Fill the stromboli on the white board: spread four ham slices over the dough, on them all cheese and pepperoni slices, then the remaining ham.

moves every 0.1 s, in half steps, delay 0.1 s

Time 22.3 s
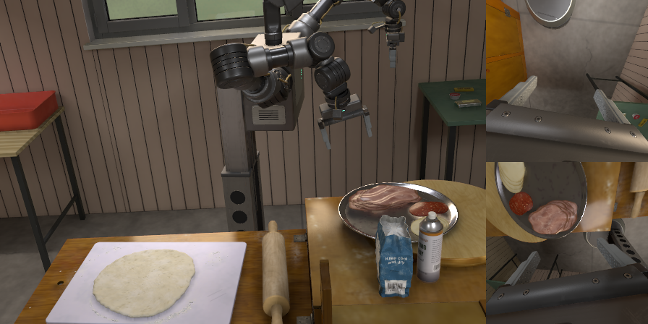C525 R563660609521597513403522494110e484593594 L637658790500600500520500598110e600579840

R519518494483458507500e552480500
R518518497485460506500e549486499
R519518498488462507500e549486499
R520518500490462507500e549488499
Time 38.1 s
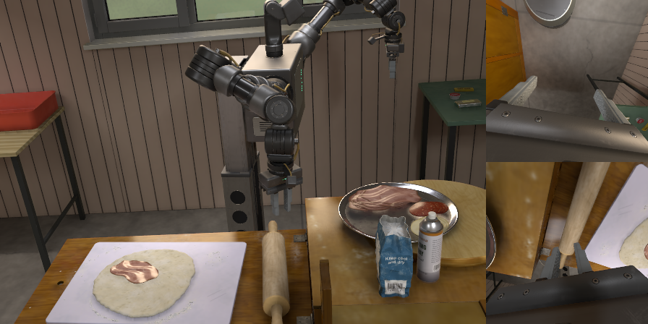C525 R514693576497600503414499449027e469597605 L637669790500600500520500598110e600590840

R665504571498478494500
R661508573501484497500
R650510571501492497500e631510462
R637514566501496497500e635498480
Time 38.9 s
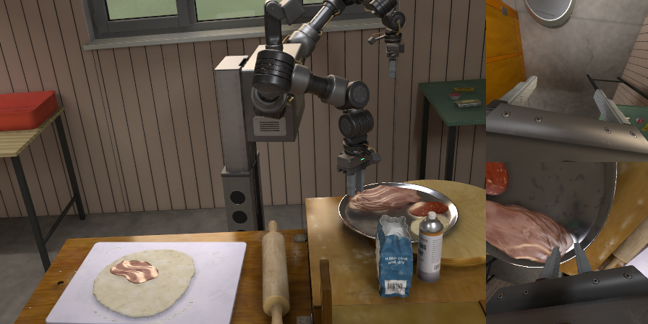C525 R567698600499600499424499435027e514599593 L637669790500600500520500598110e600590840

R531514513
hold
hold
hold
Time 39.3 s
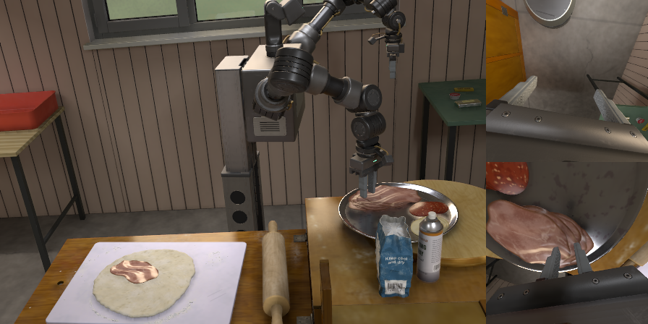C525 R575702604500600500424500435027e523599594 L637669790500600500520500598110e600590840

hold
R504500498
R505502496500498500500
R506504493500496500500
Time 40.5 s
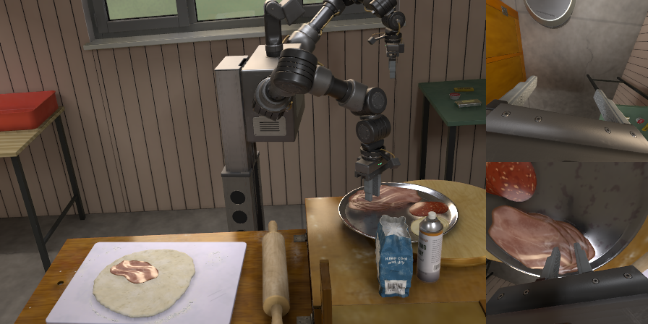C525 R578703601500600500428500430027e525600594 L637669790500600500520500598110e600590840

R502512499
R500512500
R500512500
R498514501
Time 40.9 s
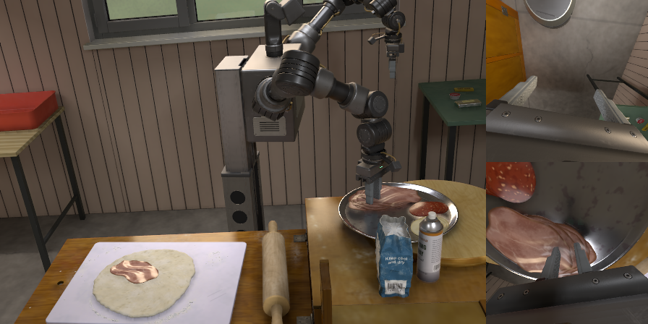C525 R578705600500600500429500430027e527602593 L637669790500600500520500598110e600590840

R500500500
hold
hold
hold
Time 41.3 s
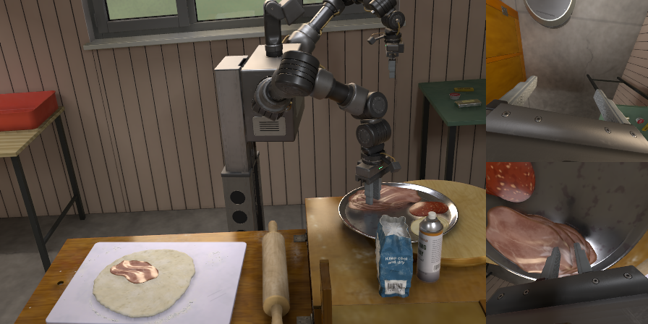C525 R578706600500600500429500430027e527602593 L637669790500600500520500598110e600590840

hold
hold
hold
R500504500
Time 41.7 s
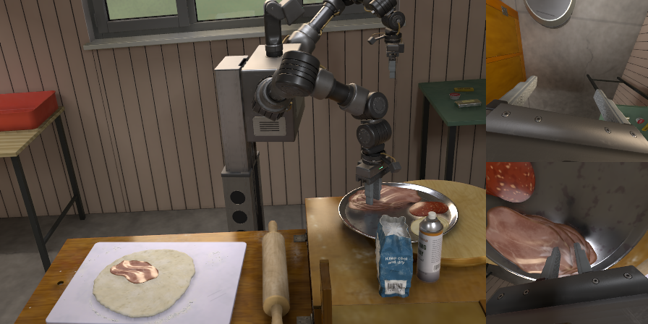C525 R578706600500600500429500430027e527602593 L637669790500600500520500598110e600590840

R504504505
R509504511500500500473
R508502509
hold
hold
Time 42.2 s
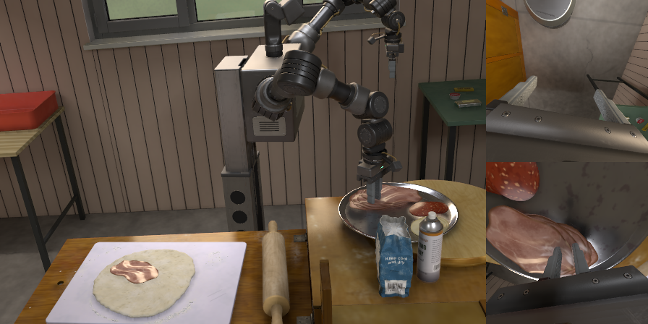C525 R580706602500600500429500430014e528602594 L637669790500600500520500598110e600590840

hold
hold
hold
R500494500
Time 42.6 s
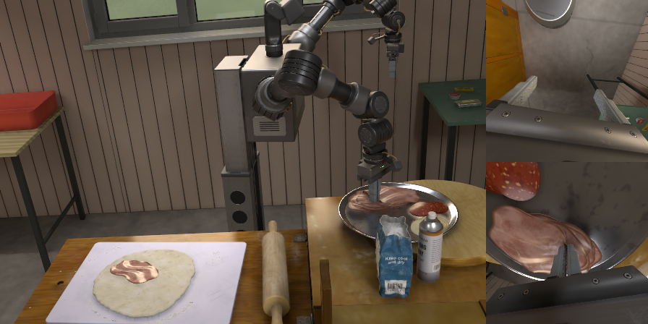C525 R580706602500600500429500430004e528602594 L637669790500600500520500598110e600590840

R500482500
R504460505
R508446508
R508456509
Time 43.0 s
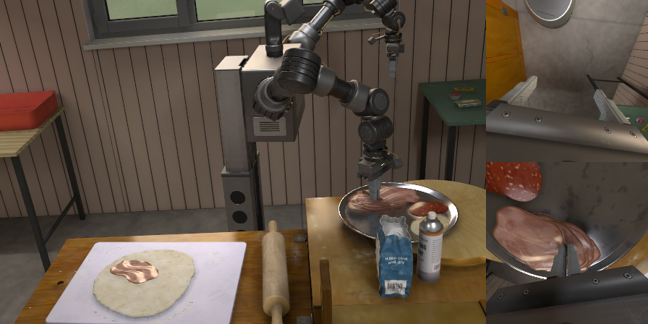C525 R580703602500600500429500430004e527600594 L637669790500600500520500598110e600590840

hold
hold
hold
hold
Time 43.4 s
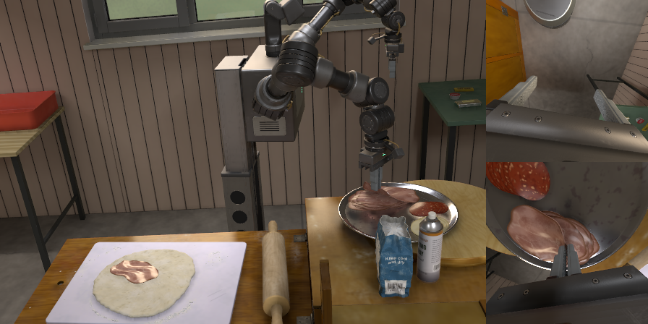C525 R581697603500600500429500430004e527596596 L637669790500600500520500598110e600590840

hold
hold
R498498501
hold
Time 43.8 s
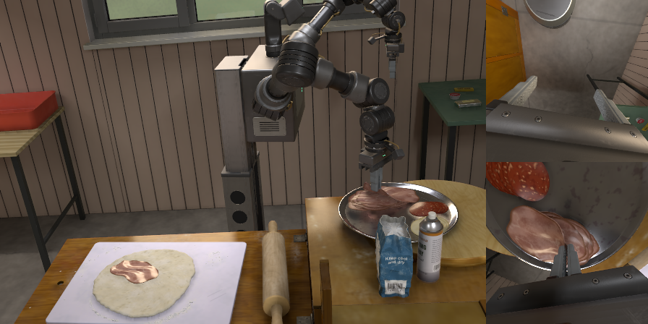C525 R581697603500600500429500430004e527596596 L637669790500600500520500598110e600590840

hold
hold
hold
hold
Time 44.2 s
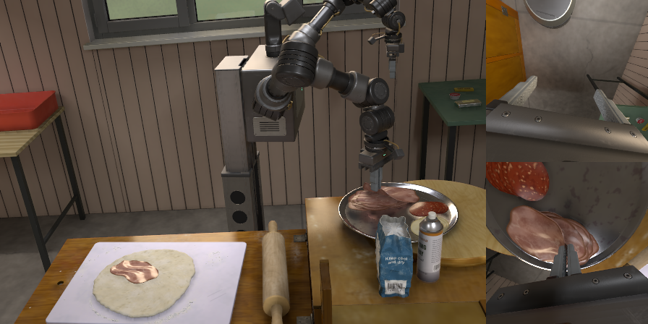C525 R581697603500600500429500430004e527596596 L637669790500600500520500598110e600590840

R498482501
R495458498
R490418496
R483388490
R466370482
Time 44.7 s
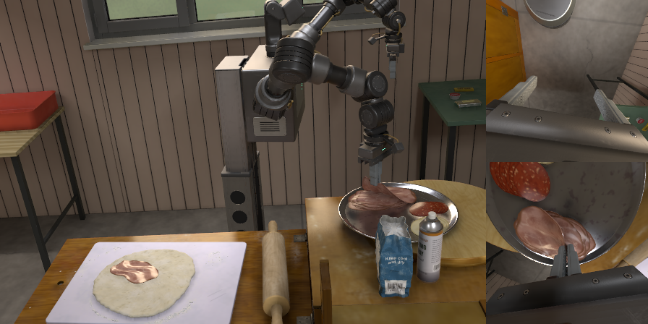C525 R580690602500600500429500430004e523593598 L637669790500600500520500598110e600590840

R445372469
R413400448500502500500
R384436427501508502500
R359478414501516502500e388500513
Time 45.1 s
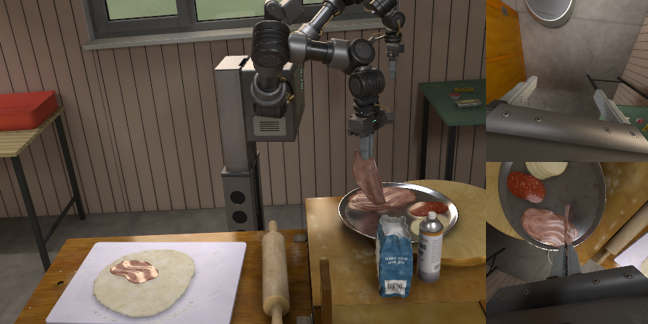C525 R571667597501600500429501430004e508584604 L637669790500600500520500598110e600590840

R351506409499526503500e391508514
R346522413499536503500e393520513
R342528419499546503500e405514523
R340530425499552503500e412510529
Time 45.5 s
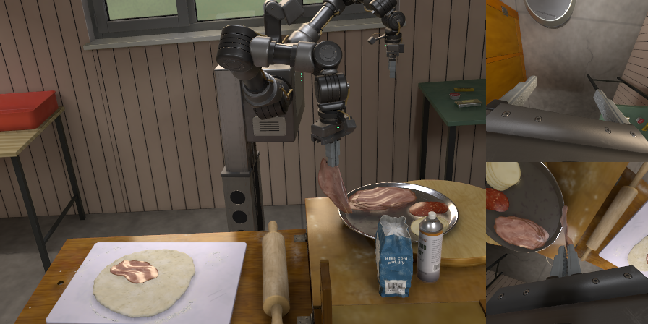C525 R543665580501600501419501442004e486586606 L637669790500600500520500598110e600590840

R337530428499558503500
R335534433499558503500
R333536438499558503500
R331538444497558503500
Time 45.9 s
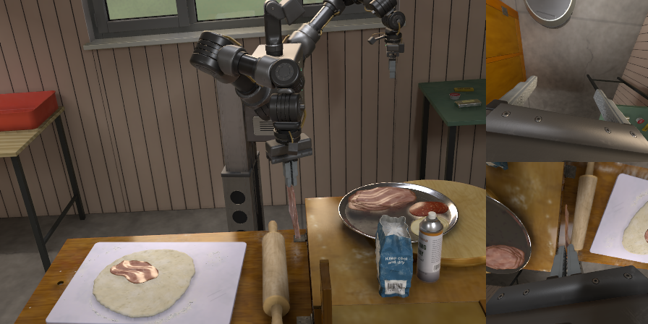C525 R513671567501600501403501474004e470589611 L637669790500600500520500598110e600590840

R329540451497556503500
R330542459499548503500
R328544464499540503500
R328546469499532503500
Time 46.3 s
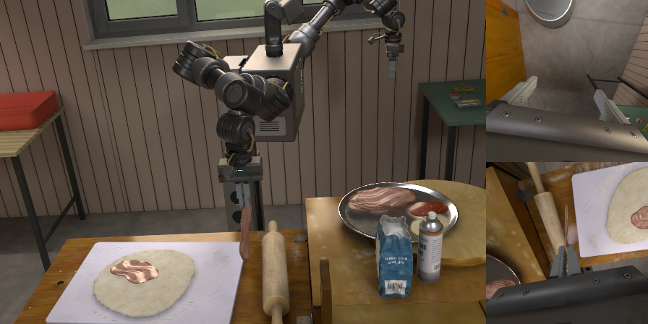C525 R482678557501600500400501509004e458596614 L637669790500600500520500598110e600590840

R326550474500522504500
R328552479
R326554485499504503500e476556484
R331560491e475568482
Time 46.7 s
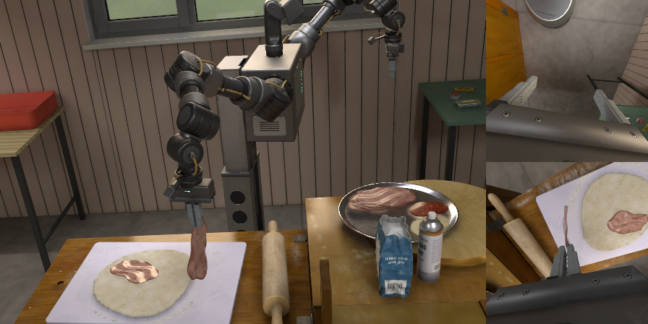C525 R449688552501600501403501525004e452603614 L637669790500600500520500598110e600590840

R337568500496500502500e475580478
R354582510494500501500
R374592516490500498500
R390596523486500497500
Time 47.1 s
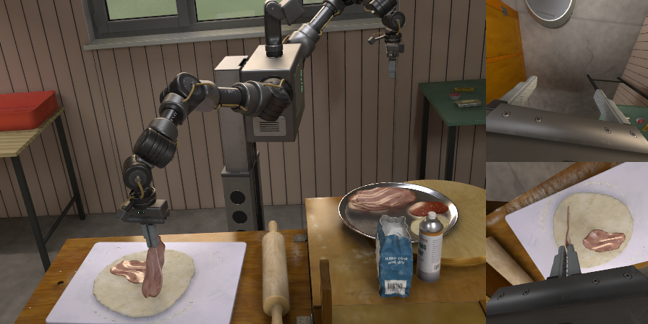C525 R419701552503600499403503525004e447617610 L637669790500600500520500598110e600590840

R397594524481500497500
R398590526477500501500
R396588527475502508500
R398582526474502520500
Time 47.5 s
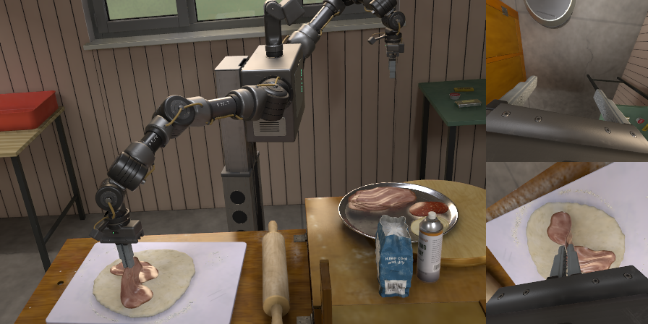C525 R400719557506599488404509525004e437634615 L637669790500600500520500598110e600590840

R404570524472502525500
R421550518476502525500
R443532513482502519515
R468514507489502511500
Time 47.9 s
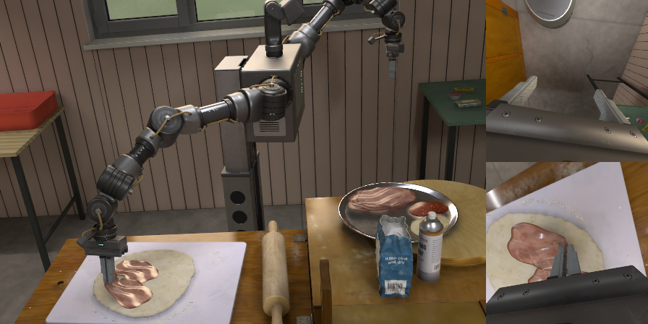C525 R382733561494596472403501525004e427644627 L637669790500600500520500598110e600590840

hold
hold
hold
hold
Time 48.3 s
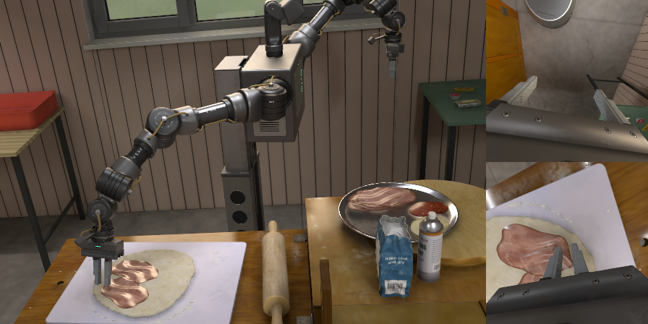C525 R378735562489594468403498526019e425646630 L637669790500600500520500598110e600590840

R506482499507500501503
R519462498517502504508
R548432495530502505500
R580414494540502507500
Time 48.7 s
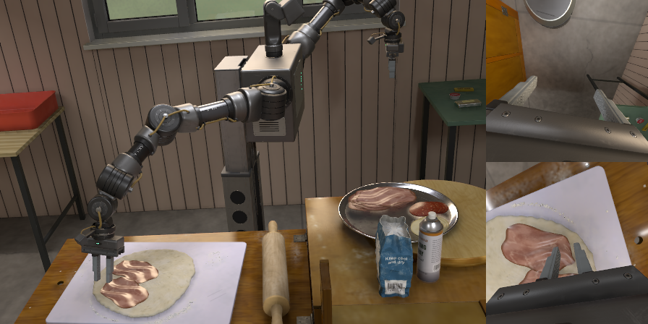C525 R380731562488596474404495526027e427643628 L637669790500600500520500598110e600590840

R619416493544500505500
R647430494540498507500
R664440493534492503500e564424456
R667444494525484498500
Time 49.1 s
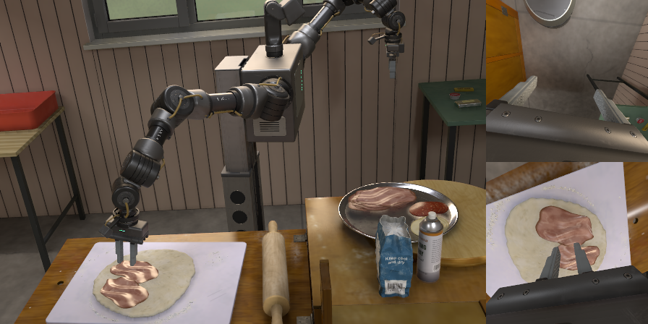C525 R403716561483599499404484523027e438625616 L637669790500600500520500598110e600590840

R668446496519476494500
R667448499516468491500
R673450503515462489500
R674454506516458487500
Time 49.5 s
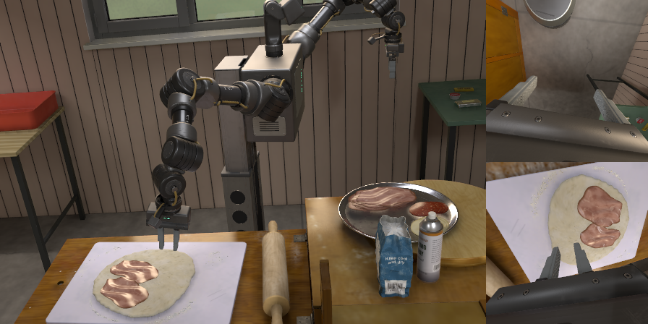C525 R435705560485599509401485504027e448612611 L637669790500600500520500598110e600590840

R675460513513456486500e545466483
R673464518513452484500e539474485
R671468525508450483500
R674472531506450482500
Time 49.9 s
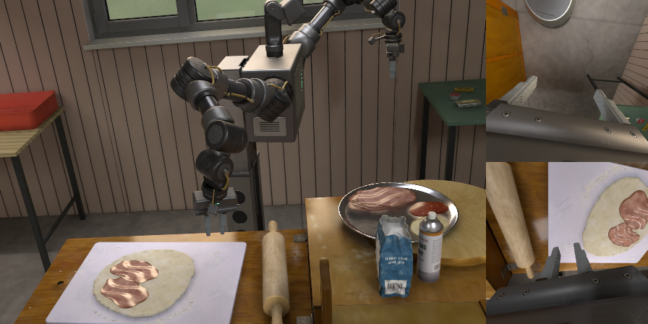C525 R467698562490599513404493474027e457605608 L637669790500600500520500598110e600590840

R674478537499450483500
R674482541491452484500
R673486548485454485500
R672490553481456486500e533514471
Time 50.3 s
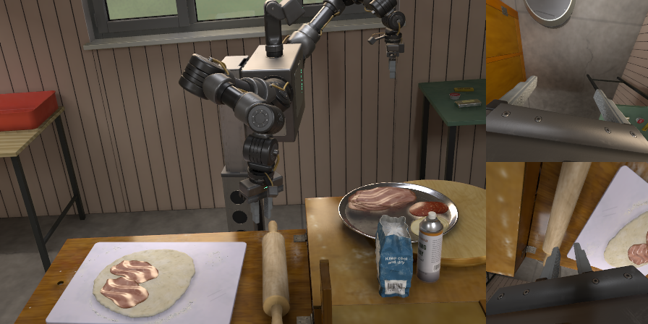C525 R500694569495600508417500445027e463602606 L637669790500600500520500598110e600590840

R668496559487460490500e563504460
R667500562492466492500e591500453
R668506568497472497500e616504446
R667508570498480496500e627518446
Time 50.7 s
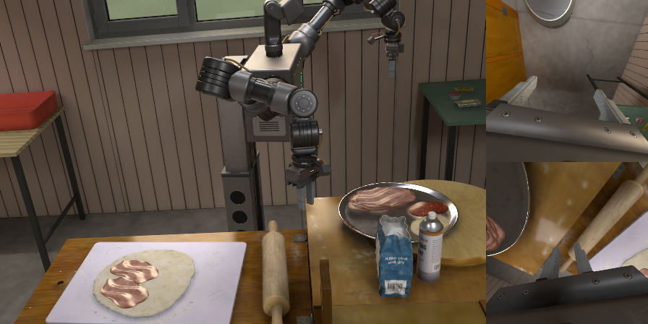C525 R531693580499600499433499426027e474602599 L637669790500600500520500598110e600590840

R654512567501488497500e634516456
R639514561501494497500e632504474
R620524553e628494489
R606530546
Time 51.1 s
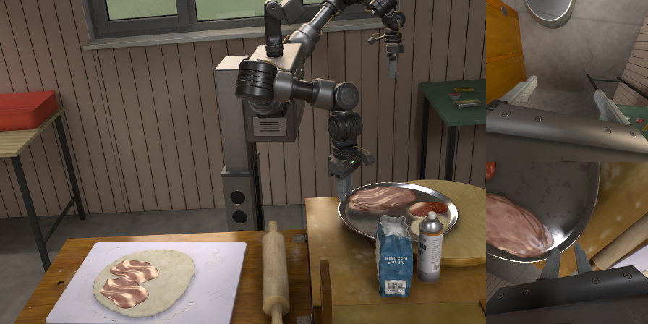C525 R559696592499600499439498421027e499604591 L637669790500600500520500598110e600590840

R581532537
R558528525
R530516513
R512506503
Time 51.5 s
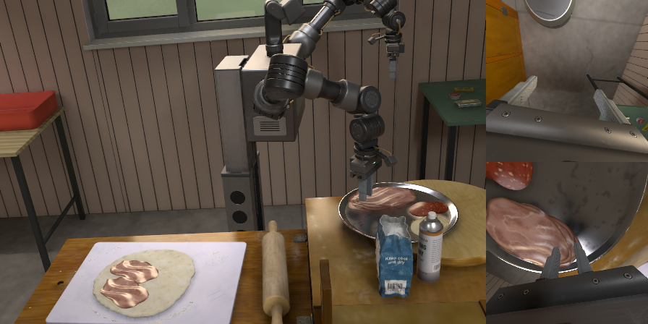C525 R573702599499600499439498420027e519602591 L637669790500600500520500598110e600590840

hold
hold
hold
hold
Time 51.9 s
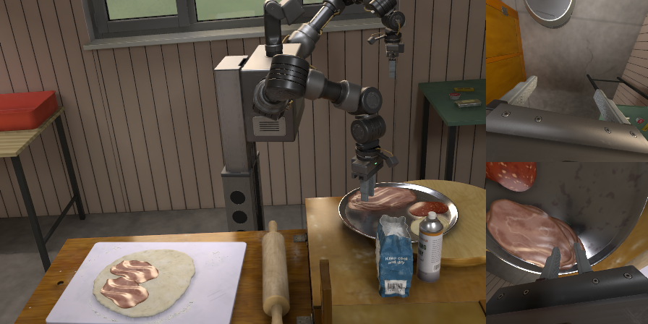C525 R574702599500600499439499421027e520603591 L637669790500600500520500598110e600590840

hold
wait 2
R501500497
R505502496500498500500
R507506495
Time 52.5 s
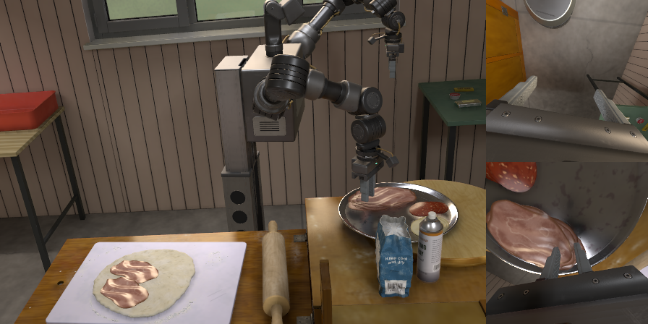C525 R574702599500600499439499420027e520603591 L637669790500600500520500598110e600590840

R507508495502496499500
R507508495502496499500
R507508495502496499500
R507508495
